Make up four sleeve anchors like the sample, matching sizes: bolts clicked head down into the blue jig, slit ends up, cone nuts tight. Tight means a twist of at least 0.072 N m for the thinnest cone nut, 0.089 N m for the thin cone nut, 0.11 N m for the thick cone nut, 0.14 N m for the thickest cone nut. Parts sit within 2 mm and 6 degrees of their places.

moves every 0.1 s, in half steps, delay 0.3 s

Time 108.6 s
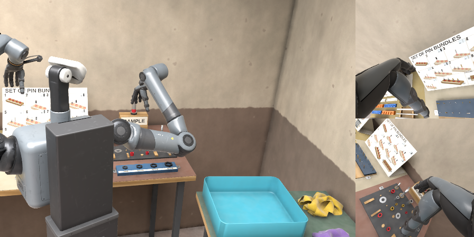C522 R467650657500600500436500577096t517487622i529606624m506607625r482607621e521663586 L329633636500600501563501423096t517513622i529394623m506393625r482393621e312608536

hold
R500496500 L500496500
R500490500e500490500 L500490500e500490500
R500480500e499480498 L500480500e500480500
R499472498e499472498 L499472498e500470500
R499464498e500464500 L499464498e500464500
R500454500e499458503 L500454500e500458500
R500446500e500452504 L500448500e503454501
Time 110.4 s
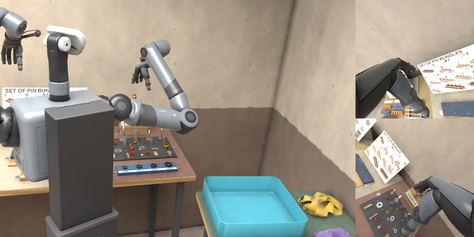C522 R467622657500600500436500577096t517487622i529606624m506607625r482607621e521637587 L329605635500600501563501423096t517513622i529394623m506393625r482393621e313583536

R499460498e499460498 L500460500e500460500
R499458498e500458500 L499458498e500458500
R500458500e500458500 L499458498e500458500
R500458500e500458500 L500458500e500458500
R500458500e500458500 L500458500e500458500
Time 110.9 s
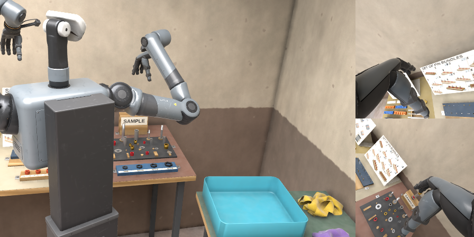C522 R467611657500600500436500577096t517487622i529606624m506607625r482607621e521626587 L329594636500600501563501423096t517513622i529394623m506393625r482393621e313572536

R500460500e500460500 L500460500e500460500
R500462500e500462500 L500462500e500460500
R499460498e500460500 L500460500e500460500
R499460498e500460500 L500460500e500460500
R500462500e500460500 L501462497e500462500
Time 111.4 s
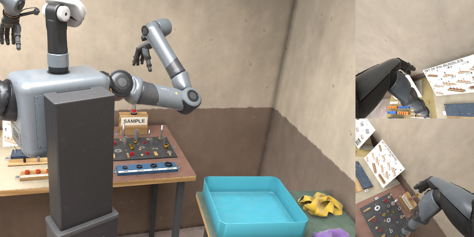C522 R467600657500600500436500577096t517487622i529606624m506607625r482607621e521615587 L329582636500600501563501423096t517513622i529394623m506393625r482393621e313560536

R500468500e501464497 L501466497e497464499
R500474500e500470494 L500474500e496468500
R500484500e500482496 L498486501e497480499
hold
hold
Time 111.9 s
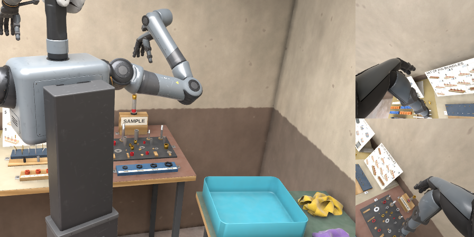C522 R467591657500600500436500577096t517487622i529606624m506607625r482607621e521604586 L329573635500600501563501423096t517513622i529394623m506393625r482393621e312550536

R500498500
hold
hold
B500500498
B500500491
B500500477
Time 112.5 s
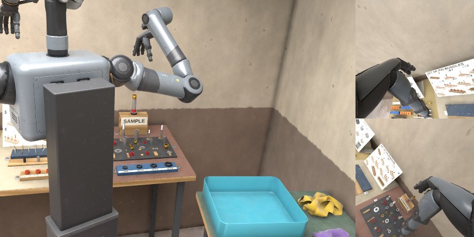C522 R467589657500600500436500577096t517487622i529606623m506607625r482607621e521602586 L329572636500600501563501423096t517513622i529394623m506393625r482393621e312547536

R503500501 L503500501 B500500462
R506500500 L507498501 B500500449
L510498502 B500500440
R506500499 B500500432
R503500498 B500500428
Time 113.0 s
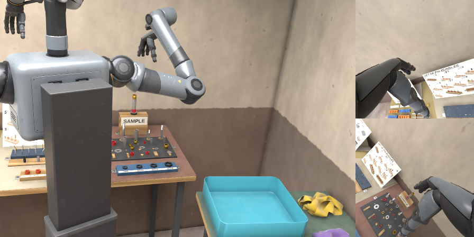C522 R475589654500600500441500580096t517487622i529606623m506607625r482607621e525602580 L336572641500600501559501419096t517513622i529394623m506393625r482393621e314547542

B500500426
B500500427
B500500431
B500500438
B500500447
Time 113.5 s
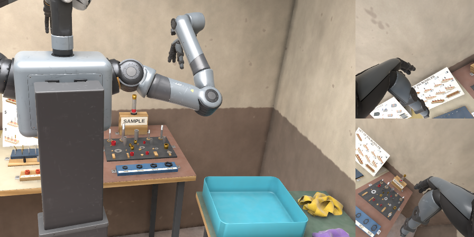C522 R510589636500600500463500593096t517487622i529606623m506607625r482607621e538602551 L372572658500600501536501407096t517513622i529394623m506393625r482393621e324547569

B500500458
R496498502 B500500471
L494500501 B500500486
R493498502 L492500501
hold
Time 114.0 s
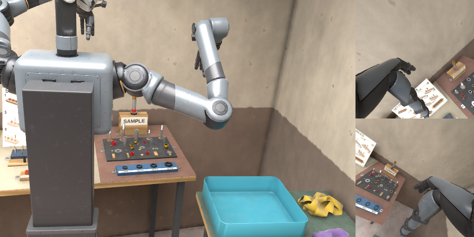C522 R535589613500600500484500599096t517487622i529606623m506607625r482607621e543602525 L405571666500600501515501401096t517513622i529394623m506393625r482393621e339547589

hold
hold
hold
hold
Rm500498500
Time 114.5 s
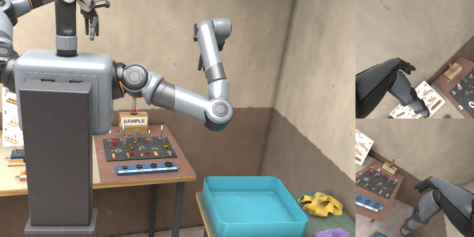C522 R536589611500600500487500599096t517487622i529606623m506607625r482607621e544602522 L408571666501600501513501401096t517513622i529394623m506393625r482393621e341547591

Rm500481499r501490501
Rm500456486r504458495
Ri500499500m500444464r505437468
Rm500458457r504448448
Rm500481468r501476454
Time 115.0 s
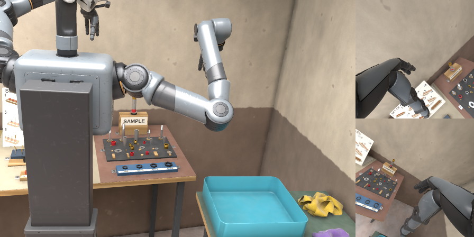C522 R537589611500600500487500599096t517487622i529606623m506602625r482605621e544602522 L408571666501600501513501401096t517513622i529394623m506393625r482393621e340547591

Rm500495486r500496476
Rm500498494r500500492
Rm500500496
Re500508507
Re499518519
